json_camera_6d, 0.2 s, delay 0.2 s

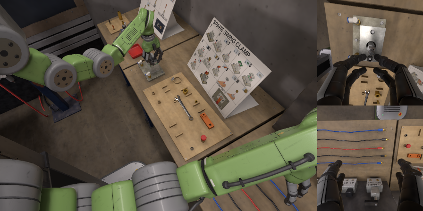R 305 178 493, 13 54 83, -46 -71 53, 126, tips 18 -74 147, 18 74 147, -18 74 147, -18 -74 147. L -26 -256 1032, 14 54 83, 84 -51 19, 16, tips 19 16 147, 18 -16 146, -18 -16 146, -18 16 146. Base. Camera 817, -14 -54 -83
{"right": {"position": [0.305, 0.178, 0.493], "rotation": [-0.878, 0.454, -0.153, -0.460, -0.709, 0.535], "gripper": 0.126, "thumb": [0.018, -0.074, 0.147], "index": [0.018, 0.074, 0.147], "middle": [-0.018, 0.074, 0.147], "ring": [-0.018, -0.074, 0.147]}, "left": {"position": [-0.026, -0.256, 1.032], "rotation": [-0.525, -0.670, 0.525, 0.840, -0.506, 0.194], "gripper": 0.016, "thumb": [0.019, 0.016, 0.147], "index": [0.018, -0.016, 0.146], "middle": [-0.018, -0.016, 0.146], "ring": [-0.018, 0.016, 0.146]}, "base": [0.000, 0.000, 0.000]}

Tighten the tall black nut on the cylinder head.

{"right": {"position": [0.305, 0.178, 0.493], "rotation": [-0.878, 0.453, -0.154, -0.460, -0.709, 0.535], "gripper": 0.126, "thumb": [0.018, -0.074, 0.147], "index": [0.018, 0.074, 0.147], "middle": [-0.018, 0.074, 0.147], "ring": [-0.018, -0.074, 0.147]}, "left": {"position": [-0.018, -0.260, 1.033], "rotation": [-0.903, -0.281, 0.325, 0.409, -0.793, 0.451], "gripper": 0.017, "thumb": [0.019, 0.016, 0.147], "index": [0.018, -0.016, 0.147], "middle": [-0.018, -0.016, 0.146], "ring": [-0.018, 0.016, 0.146]}, "base": [0.000, 0.000, 0.000]}
